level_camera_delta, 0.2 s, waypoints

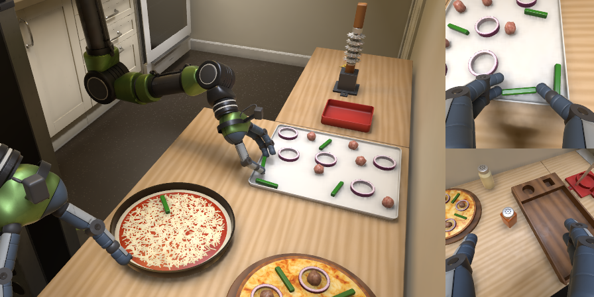R -180 412 308, 44 74 -51, -68 -10 -73, 126, tips 0 -75 146, 12 74 147, -12 74 147. L 105 608 827, 64 75 -14, -34 11 -94, 50, tips 0 34 145, 12 -32 146, -12 -34 147. Base. Camera 1439, 0 57 82, 100 0 0

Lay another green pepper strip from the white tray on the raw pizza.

R500500500 L485476486500510500485t500496500i500502500m500504500 B500500500
